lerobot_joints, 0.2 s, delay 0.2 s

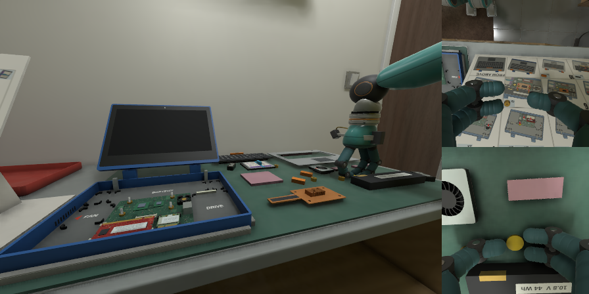R joints 93 98 -85 94 101 -70 106, 474 -487 5, 0 -1 -100, 0 -100 1, 18, tips 0 -19 129, 12 17 131, -12 17 131. L joints 108 104 -52 119 118 -107 -42, 371 342 248, 0 1 -100, 1 100 1, 24, tips 0 22 129, 12 -20 131, -12 -20 130. Torso joints 401. Base. Camera 188 -23 164, 95 -25 -18, -25 -97 0
{"right_j1.pos": 93.1, "right_j2.pos": 97.8, "right_j3.pos": -85.2, "right_j4.pos": 93.7, "right_j5.pos": 100.8, "right_j6.pos": -70.3, "right_j7.pos": 106.0, "right_grip.pos": 14, "right_thumb_x.pos": 0.0, "right_thumb_y.pos": -18.6, "right_thumb_z.pos": 129.2, "right_index_x.pos": 11.5, "right_index_y.pos": 16.6, "right_index_z.pos": 130.6, "right_middle_x.pos": -11.5, "right_middle_y.pos": 16.9, "right_middle_z.pos": 130.5, "left_j1.pos": 108.2, "left_j2.pos": 103.6, "left_j3.pos": -52.1, "left_j4.pos": 118.9, "left_j5.pos": 118.4, "left_j6.pos": -107.5, "left_j7.pos": -42.1, "left_grip.pos": 19, "left_thumb_x.pos": 0.0, "left_thumb_y.pos": 21.5, "left_thumb_z.pos": 129.3, "left_index_x.pos": 11.5, "left_index_y.pos": -19.7, "left_index_z.pos": 130.7, "left_middle_x.pos": -11.5, "left_middle_y.pos": -20.4, "left_middle_z.pos": 130.5, "t1.pos": 400.7, "forward.pos": 0.0, "left.pos": 0.0, "turn_left.pos": 0.0}

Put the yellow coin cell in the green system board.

{"right_j1.pos": 92.8, "right_j2.pos": 97.6, "right_j3.pos": -85.3, "right_j4.pos": 93.5, "right_j5.pos": 100.7, "right_j6.pos": -70.0, "right_j7.pos": 106.0, "right_grip.pos": 5, "right_thumb_x.pos": 0.0, "right_thumb_y.pos": -13.6, "right_thumb_z.pos": 129.1, "right_index_x.pos": 11.5, "right_index_y.pos": 8.3, "right_index_z.pos": 130.4, "right_middle_x.pos": -11.5, "right_middle_y.pos": 8.6, "right_middle_z.pos": 130.4, "left_j1.pos": 108.3, "left_j2.pos": 103.4, "left_j3.pos": -52.1, "left_j4.pos": 118.8, "left_j5.pos": 118.4, "left_j6.pos": -107.6, "left_j7.pos": -42.0, "left_grip.pos": 19, "left_thumb_x.pos": 0.0, "left_thumb_y.pos": 22.1, "left_thumb_z.pos": 129.3, "left_index_x.pos": 11.5, "left_index_y.pos": -19.6, "left_index_z.pos": 130.8, "left_middle_x.pos": -11.5, "left_middle_y.pos": -20.3, "left_middle_z.pos": 130.5, "t1.pos": 400.6, "forward.pos": 0.0, "left.pos": 0.0, "turn_left.pos": 0.0}
